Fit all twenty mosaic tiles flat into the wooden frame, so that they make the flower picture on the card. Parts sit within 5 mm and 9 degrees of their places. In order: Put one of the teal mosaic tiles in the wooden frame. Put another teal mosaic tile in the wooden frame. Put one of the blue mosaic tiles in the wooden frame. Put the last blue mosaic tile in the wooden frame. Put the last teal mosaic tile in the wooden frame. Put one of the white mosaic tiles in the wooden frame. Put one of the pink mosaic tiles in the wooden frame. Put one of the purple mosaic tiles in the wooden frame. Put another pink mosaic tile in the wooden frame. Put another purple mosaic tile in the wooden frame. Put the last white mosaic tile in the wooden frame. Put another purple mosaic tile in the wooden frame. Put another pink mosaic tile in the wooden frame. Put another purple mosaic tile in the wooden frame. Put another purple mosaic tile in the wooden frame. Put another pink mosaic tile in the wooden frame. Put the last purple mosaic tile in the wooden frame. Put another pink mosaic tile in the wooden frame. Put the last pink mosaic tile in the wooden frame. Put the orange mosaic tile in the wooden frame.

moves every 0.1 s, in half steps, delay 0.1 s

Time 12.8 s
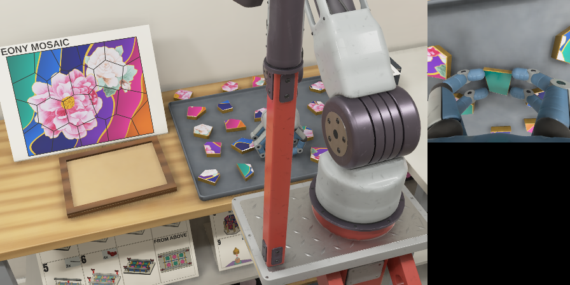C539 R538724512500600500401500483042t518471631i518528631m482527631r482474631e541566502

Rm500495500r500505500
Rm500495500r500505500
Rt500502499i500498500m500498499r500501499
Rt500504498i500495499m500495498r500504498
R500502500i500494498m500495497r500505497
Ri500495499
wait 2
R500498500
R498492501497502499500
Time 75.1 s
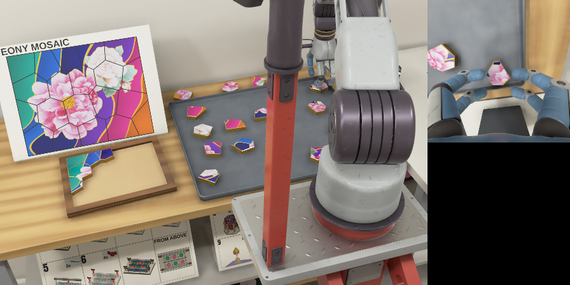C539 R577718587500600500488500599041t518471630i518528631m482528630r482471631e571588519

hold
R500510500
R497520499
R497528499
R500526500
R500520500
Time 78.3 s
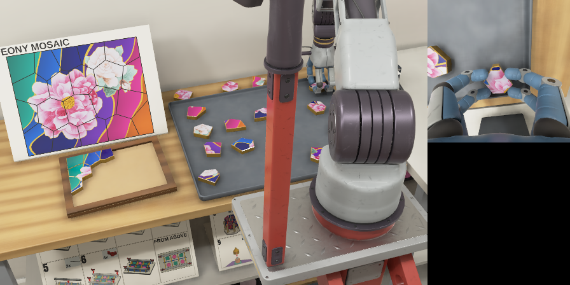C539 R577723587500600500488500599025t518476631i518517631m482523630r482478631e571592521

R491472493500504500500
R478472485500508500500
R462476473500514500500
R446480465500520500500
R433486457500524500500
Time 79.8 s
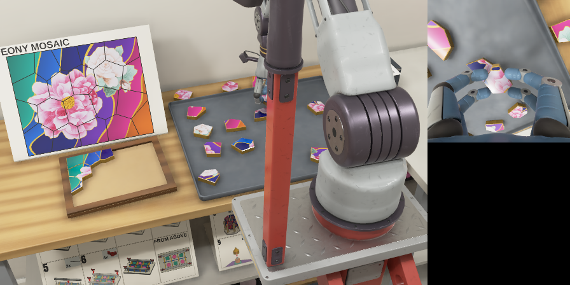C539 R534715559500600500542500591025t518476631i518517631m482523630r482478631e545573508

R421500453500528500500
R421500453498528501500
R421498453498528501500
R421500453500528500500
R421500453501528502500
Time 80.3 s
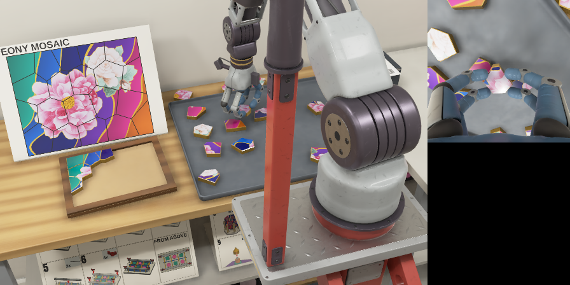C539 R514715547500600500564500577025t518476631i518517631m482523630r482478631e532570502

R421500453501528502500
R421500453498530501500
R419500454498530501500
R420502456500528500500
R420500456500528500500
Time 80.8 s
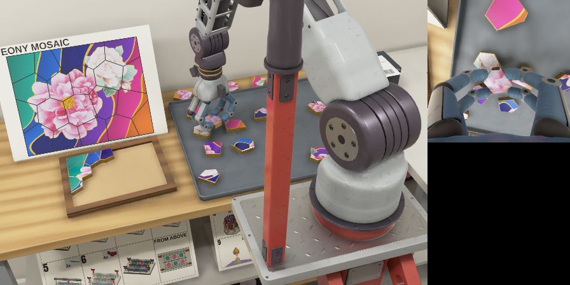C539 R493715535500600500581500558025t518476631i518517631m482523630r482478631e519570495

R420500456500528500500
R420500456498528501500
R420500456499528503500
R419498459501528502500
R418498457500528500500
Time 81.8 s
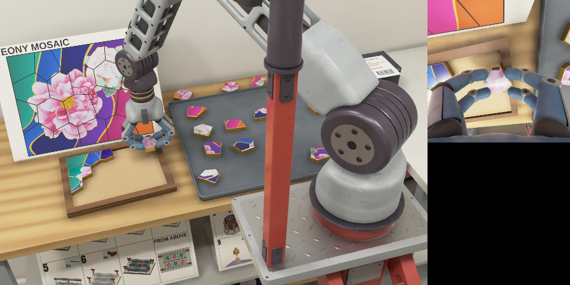C539 R451715513501600500599499511025t518476631i518517631m482523630r482478631e495575479

R419504459500528500500
R418504461500528500500
R423506463500526500500
R435506469501522502500
R448506475501518502500
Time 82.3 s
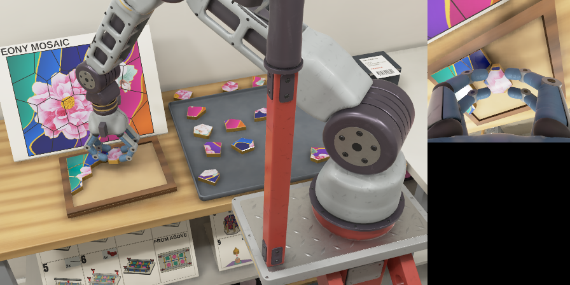C539 R431716503500600500599500486025t518476631i518517631m482523630r482478631e485582471

R468504486499512503500
R483504492498506501500
hold
R497500499
hold
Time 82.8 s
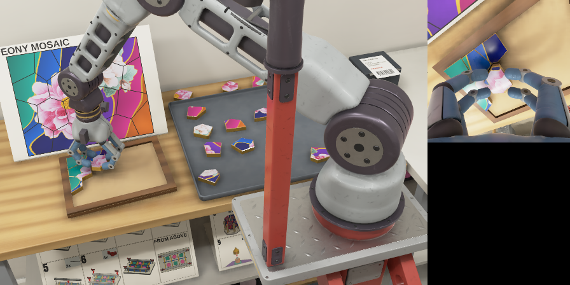C539 R423717499500600500597500477025t518476631i518517631m482523630r482478631e481585469

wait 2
R501502497
R502504495500502500500
R503506497
R502508499
R500510500
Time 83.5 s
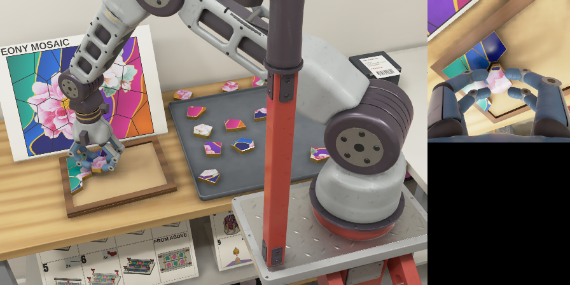C539 R423718498500600500597500476025t518476631i518517631m482523630r482478631e481585468

R498510501
R498510501
R497510503
R497508503
R496506502
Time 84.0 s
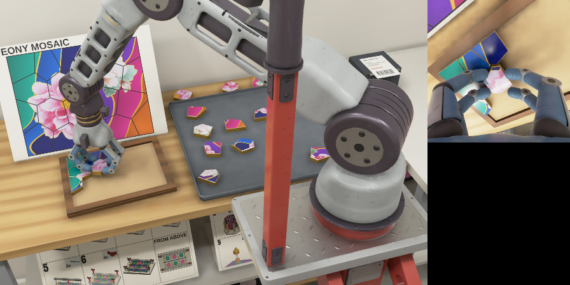C539 R423721499500600499597500476025t518476631i518517631m482523630r482478631e480587469

hold
R500502500
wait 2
Rt500503498i500496498m500496498r500505498
R500500500t500501500i500499500m500499500r500501500
Rt500499500i500501500m500501500r500499500
hold
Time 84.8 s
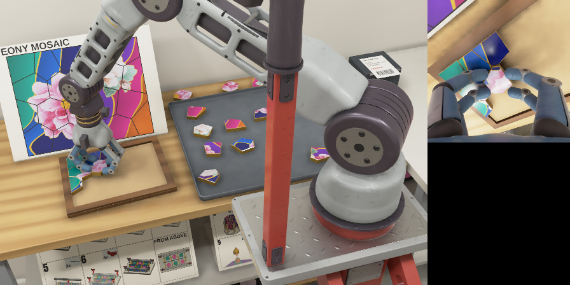C539 R422721499500600499597500476025t518476630i518517631m482523630r482478631e480588469

Rt500498500i500502500m500502500r500498500
Rt500498500i500502500m500502500r500498500
Rt500495500i500506500m500505500r500494500
Rt500494500i500510500m500506500r500493500
Rm500504500
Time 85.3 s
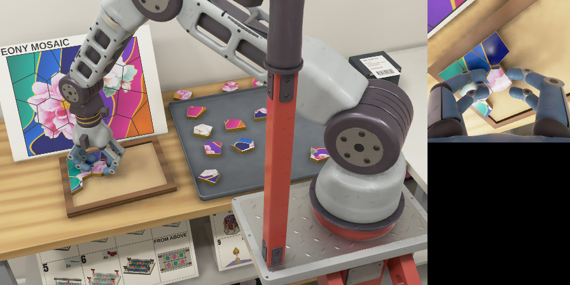C539 R422721499500600499597500476033t518473630i518521631m482526631r482474631e480588469

Rt500498500r500496500
Rr500497500
R500498500t500501500
R500494500
R502492499r500501500
R511488504502494499500
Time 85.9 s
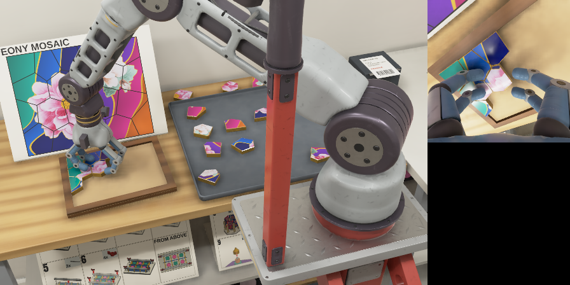C539 R422721499500600499597500476043t518470630i518529631m482529631r482469630e480588469

R524484511502484499500
R548480521500468500500r500501500
R577478532500452500500
R603478543500436500500
R619480549500426500500
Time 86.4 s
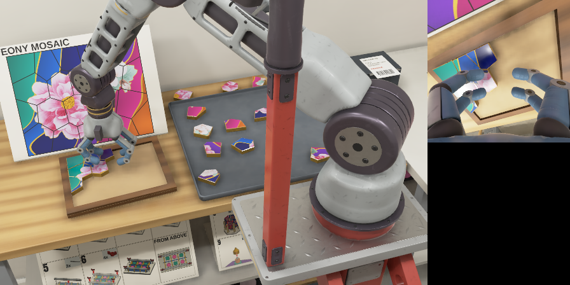C539 R432716503500600500600500497043t518470630i518529631m482529631r482470630e485581471

R627486552499422498500
R628492554499420498500
R628496554501418497500
R630498553502418499500
R629500551500418500500
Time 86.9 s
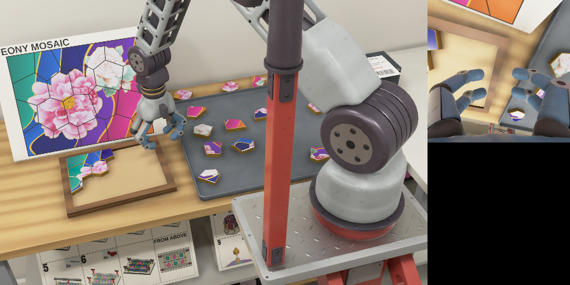C539 R464713516500600500579500561043t518470630i518529631m482529631r482470630e502570481

R630502553499420498500
R628500554501418497500
R628500554502418499500
R627500552500418500500
R628500554499418498500
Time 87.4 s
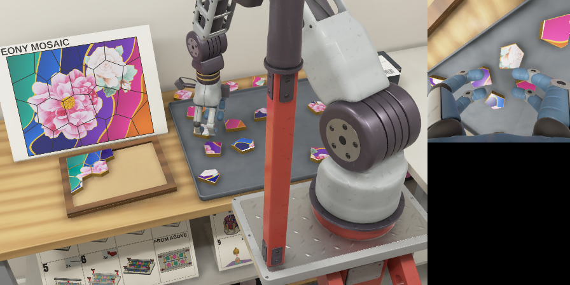C539 R497713530500600500519500598043t518470630i518529631m482529631r482470630e521566492

R630500553501418497500
R630500553502418499500
R627502552500418500500
R628504554499418498500
R628506554501420497500
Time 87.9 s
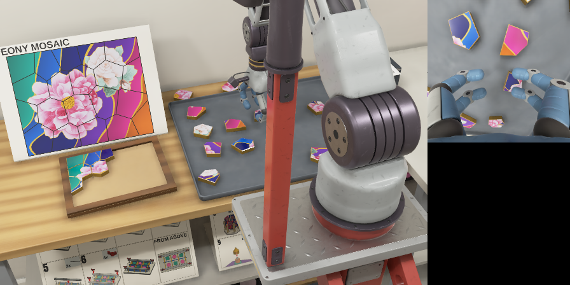C539 R530713543499600500449500586043t518470630i518529631m482529631r482470630e542565501

R628510554502420499500
R622514550502422499500
R613516545501428497500
R592514537501440497500
R564514527499458498500
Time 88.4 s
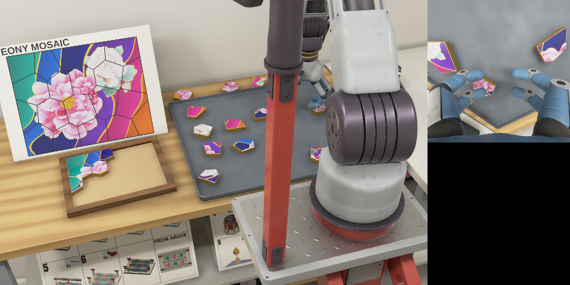C539 R562716556499600500406499534043t518470630i518529631m482529631r482470630e563570508

R538510516500476500500
R517508508502488499500
R505506502
hold
hold
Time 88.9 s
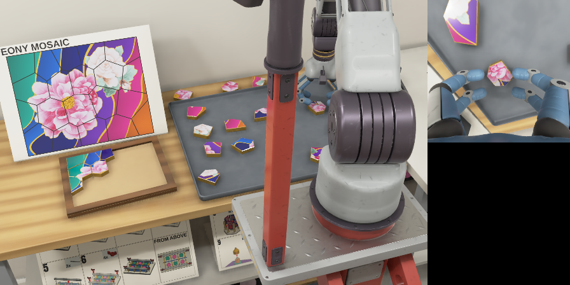C539 R571718560500600500401500513043t518470630i518529631m482529631r482470630e569574511

hold
R498508501
R499516503
R499522503
R500522500
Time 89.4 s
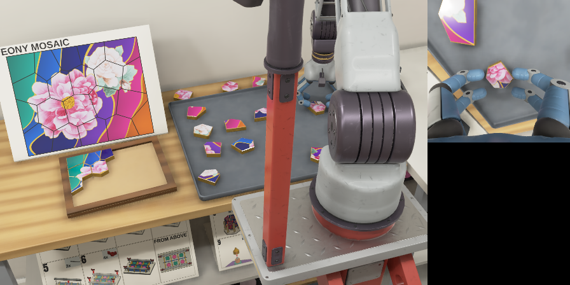C539 R571721560500600500401500513043t518470630i518529631m482529631r482470630e569575512

R500518500
R500510500
R500504500
R500502500
hold
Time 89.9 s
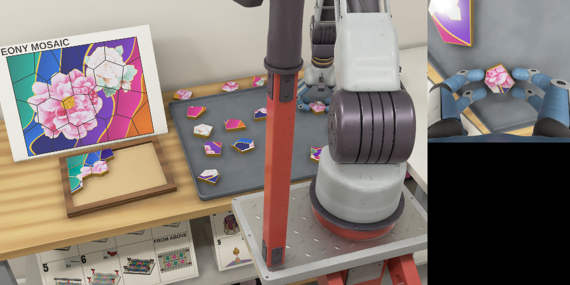C539 R571724560500600500401500513043t518470630i518529631m482529631r482470630e569578513

hold
Rt500502500i500498499m500498500r500502500
Rt500506500i500494499m500495500r500505500
hold
Ri500495500m500495500r500505500
Rt500499500i500495500m500495500r500505500
Rt500497500i500500501m500500499r500505500
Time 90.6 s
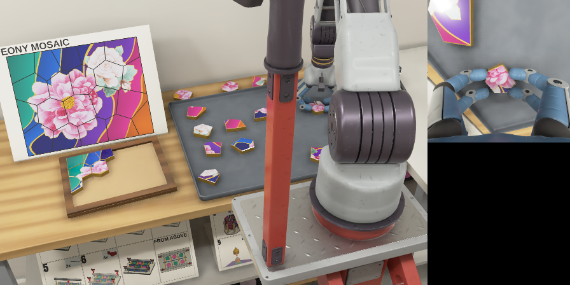C539 R571724560500600500401500513033t518475631i518524631m482525631r482476630e569578514

Ri500501500r500505500
Rm500501500r500505500
Rr500505501
Rr500505500
Rt500504499i500497499m500498499r500501499
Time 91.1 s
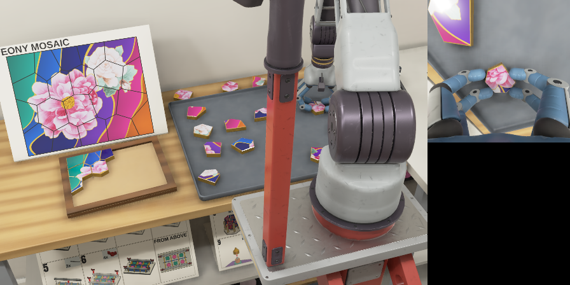C539 R571724560500600500401500513036t518472631i518524631m482525631r482482631e569578514

Rt500506499i500494498m500494498r500504497
Rt500508497i500490496m500491496r500507495
Rt500506498
Rr500508496
hold
R500496500
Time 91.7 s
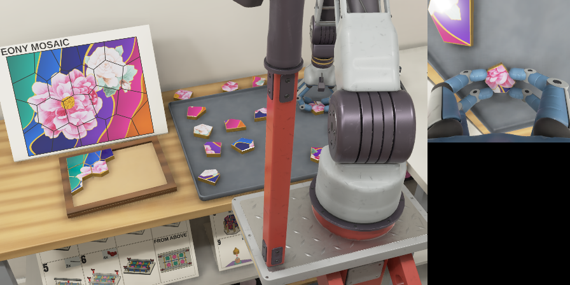C539 R571724560500600500401500513033t518475630i518524631m482525630r482482631e569578514

R500490500
R500484500
R497478499
R488474497
R476472491
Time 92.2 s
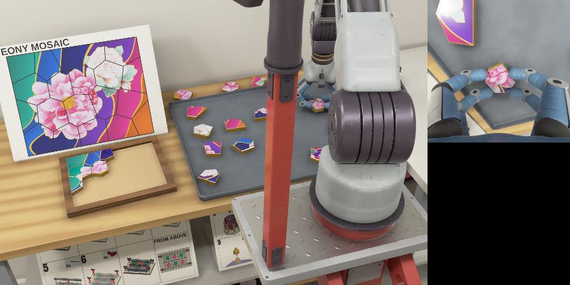C539 R571720560500600500401500513033t518475630i518524631m482525630r482482631e568576512

R457476481498502501500
R439480474
R424488470500502500500
R418492466500502500500
R415498465
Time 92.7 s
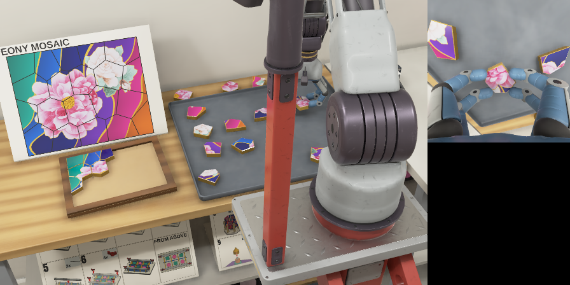C539 R557715554500600500401500515033t518475630i518524631m482525630r482482631e561570508

R415500465500502500500
R415500465500504500500
R415498465
R415500465498502501500
R415500465
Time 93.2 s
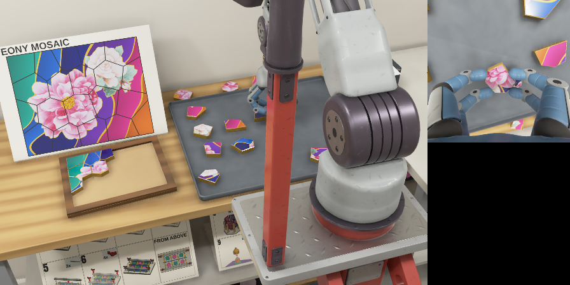C539 R535715545500600500401500517033t518475630i518524631m482525630r482482631e546567504

R415502465500502500500
R415500465501502502500
R415500465501504502500
R415500465
R413500466498502501500
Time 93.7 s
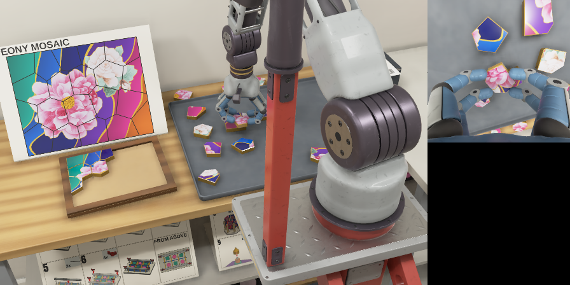C539 R513715536500600501402500520033t518475631i518524631m482525630r482482631e532567499

R413500466498502501500
R415500465
R415500465500502500500
R415500465
R415500465501502502500
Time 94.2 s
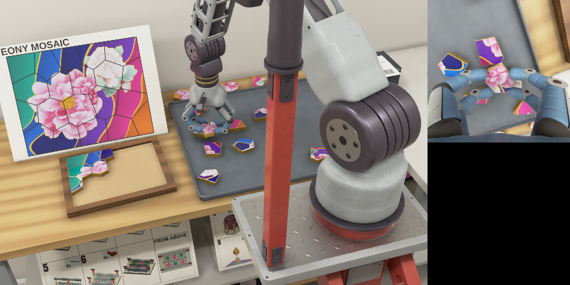C539 R491715527501600500402501521033t518475631i518524631m482525630r482482631e518568492

R415498465499504503500
R415498465
R415500465500502500500
R415500465500502500500
R415500465
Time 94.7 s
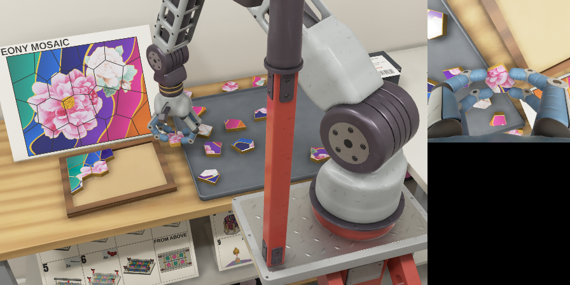C539 R469715518500600500403500523033t518475631i518524631m482525630r482482631e505570484

R415502465501502502500
R415504465500504500500
R415504465
R416504467498502501500
R420506467499502503500
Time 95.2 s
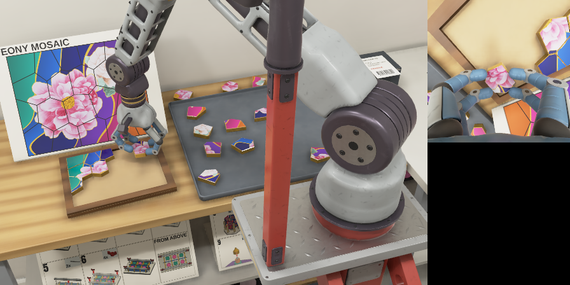C539 R447716509501600500403501526033t518475631i518524631m482525630r482482631e493576477

R432506473
R447506477
R466504486
R483502492500502500500
hold
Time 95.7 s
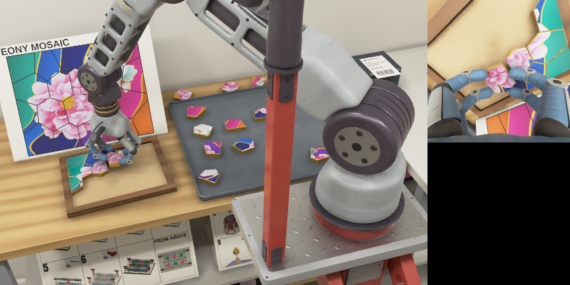C539 R433717503500600500404500527033t518475631i518524631m482525630r482482631e486581472

R497500499
Rt500507497r500508497
hold
hold
R502502504
R502504506499500498500
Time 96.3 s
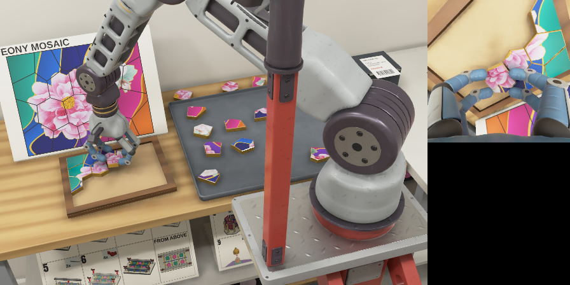C539 R432717503500600500404500527033t518475631i518524631m482525630r482482631e485582472

R502508504
R498510501
R498510501
R500510500
R500508500
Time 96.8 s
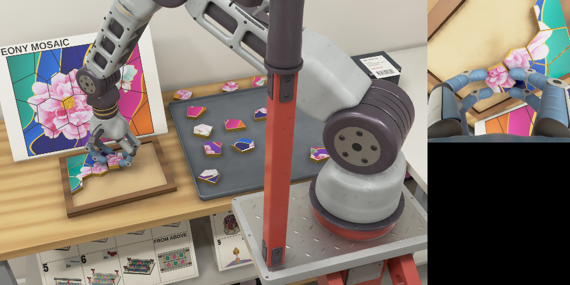C539 R432719504501600499404501527033t518475631i518524631m482525630r482482631e485583473

R498510501
R496508502
R496506502
hold
hold
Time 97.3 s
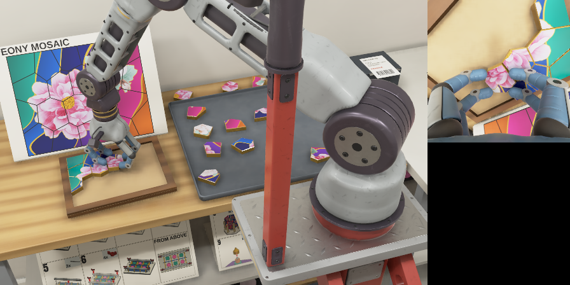C539 R432721504501600499404501527033t518475631i518524630m482525630r482482631e484585473

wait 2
Rt500504498i500495498m500496499r500504498
Rt500499500i500499500m500499500r500501500
Ri500501500m500501500r500499500
Rt500499500
Rt500499500i500502500m500502500r500498500
R499500498t500498500i500503500m500503500
Rt500496500i500506500m500506500r500496500
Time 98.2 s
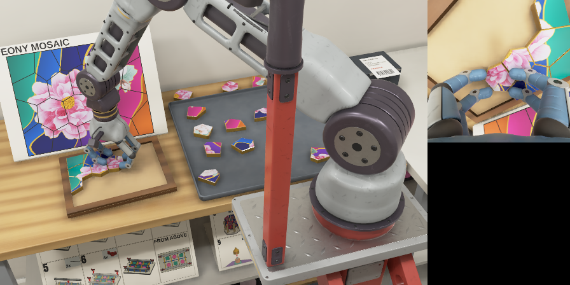C539 R432721504501600499404501527034t518474631i518524630m482525630r482481631e484585473

R500500500t500497500
hold
Ri500502501
Rm500501501
R500498500
R500496500m500500501
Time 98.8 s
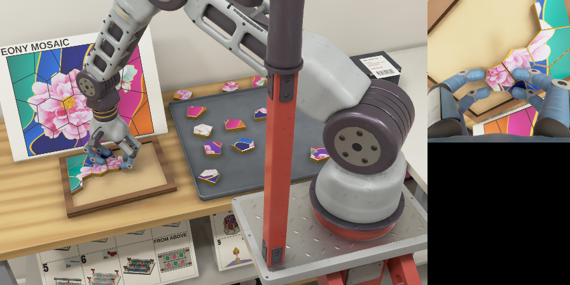C539 R432721504501600499404501527043t518470631i518529630m482531630r482477631e484585473

R502492499501500502500i500499500m500499500
R510488498501494502500t500501500i500498500m500498500r500496500
R522482495500486500500m500497500r500495500
R544480490500472500500t500501500m500498500r500496499
R567476484500456500500
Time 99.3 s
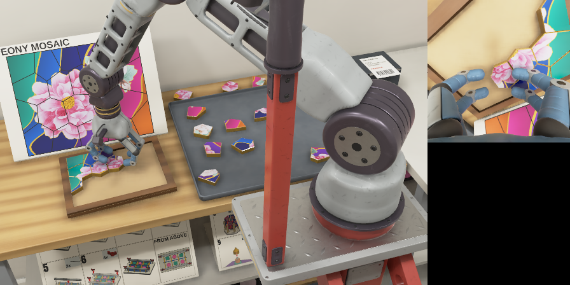C539 R435718503500600500402500521042t518471631i518528631m482529631r482473631e485582472

R589478479500442500500t500501500
R603480475500434500500
R613488473500430500500
R615496474499428498500
R613504473499428498500
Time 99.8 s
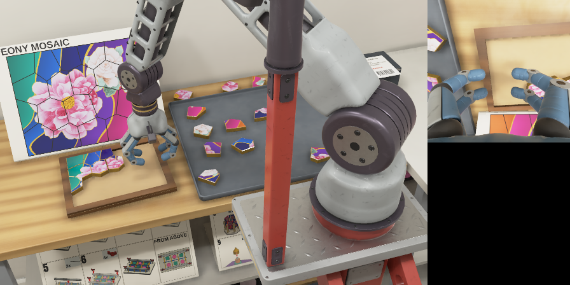C539 R460713497499600500406499467040t518472631i518528631m482528631r482472630e496568471

R613510473501428497500
R609514475501430497500
R599514477500436500500
R579514481500448500500
R557514486499462498500
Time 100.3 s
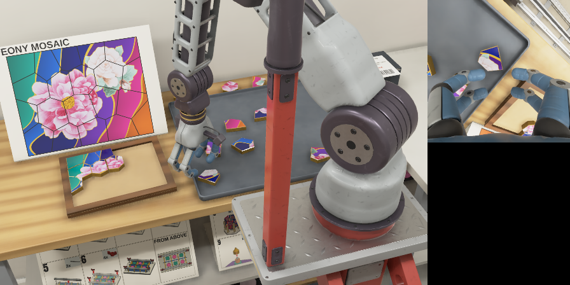C539 R487716491499600500441500419040t518472631i518528631m482528631r482472630e506562474

R534514492499478498500
R514510496500490500500
R504506498
hold
hold
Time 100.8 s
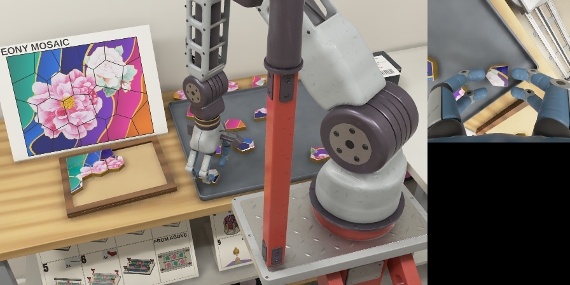C539 R493718489500600500453500412040t518472631i518528631m482528631r482472630e507562477

hold
R502508499i500499500m500499500
R502516499t500503499i500496499m500496499r500504499
R502522499t500501500i500499500m500499500r500501500
R500520500t500501500i500498500m500498500r500502500
R500516500t500503500i500495499m500495499r500504499
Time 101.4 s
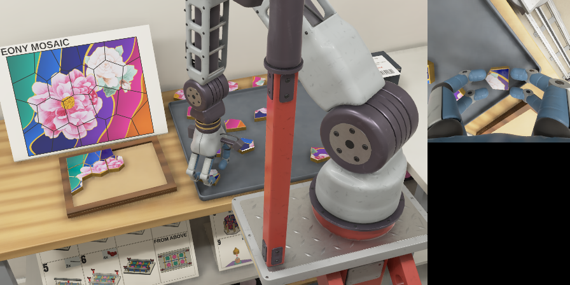C539 R493721489500600500453500412036t518474630i518526630m482526630r482474630e506565478

R500510500t500499500i500499500m500499500r500500501
Rt501500500i500501500
Rm500502501r500498501
Rt500501500
hold
Rt500502500i500499500m500498500r500502500
Rt500505500i500495500m500495500r500505500
